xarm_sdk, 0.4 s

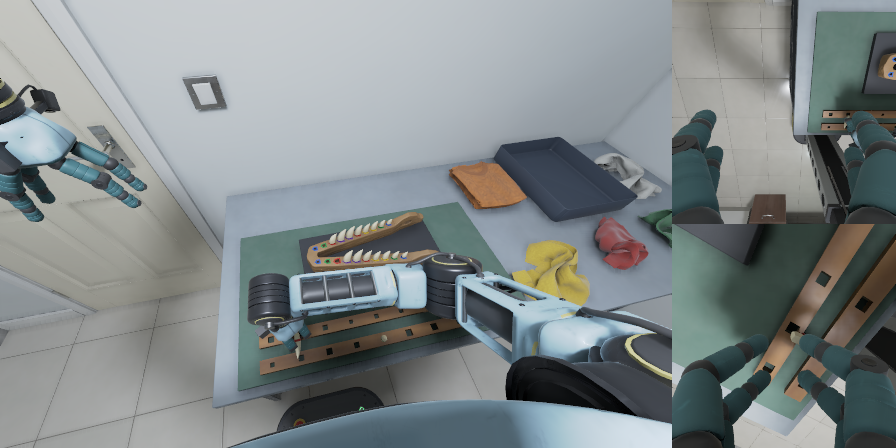R 319 56 96, 9 -1 -100, -86 -50 -7, 25, tips 19 -21 131, 19 21 131, -19 20 131, -19 -20 131. L 469 302 430, 0 0 -100, 0 -100 0, 112, tips 19 66 131, 19 -66 131, -19 -66 131, -19 66 131. Base. Head -12 52. Camera 127 -14 711, 60 -13 -79, -21 -98 0
right.set_servo_cartesian([319.4, 56.2, 95.8, -175.8, -3.1, -60.1])
right.set_gripper_position(194)
right.move_thumb(19.0, -20.7, 130.7)
right.move_index(18.6, 20.9, 130.9)
right.move_middle(-18.6, 20.5, 130.7)
right.move_ring(-18.6, -20.3, 131.1)
left.set_servo_cartesian([468.6, 301.8, 429.7, -180.0, 0.1, 0.0])
left.set_gripper_position(850)
left.move_thumb(18.6, 66.1, 131.0)
left.move_index(18.6, -66.1, 131.0)
left.move_middle(-18.6, -66.1, 131.0)
left.move_ring(-18.6, 66.1, 131.0)
base.move(0.0, 0.0, 0.0)
head.move(-12.0, 52.0)

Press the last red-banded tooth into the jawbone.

right.set_servo_cartesian([312.8, 62.3, 94.8, -176.8, -3.7, -85.7])
right.set_gripper_position(184)
right.move_thumb(18.0, -20.7, 130.7)
right.move_index(18.6, 19.8, 130.9)
right.move_middle(-18.6, 19.4, 130.7)
right.move_ring(-18.6, -20.4, 131.8)
left.set_servo_cartesian([468.7, 301.8, 429.6, -180.0, 0.1, 0.0])
base.move(0.0, -0.1, 0.0)
